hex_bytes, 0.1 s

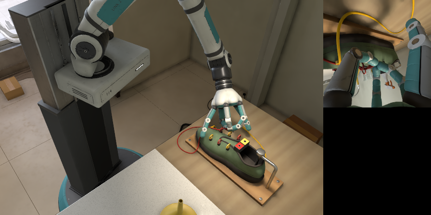R 247 739 659, 16 66 -73, 30 -74 -60, 2, tips 0 -10 133, 91 -29 144, 6 5 132, -7 7 133, -97 -31 141. Base. Camera 825, 0 69 73, 100 0 0

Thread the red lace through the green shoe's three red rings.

800800800800800800FFC80080080080080080080080080080080080082380B807800800800
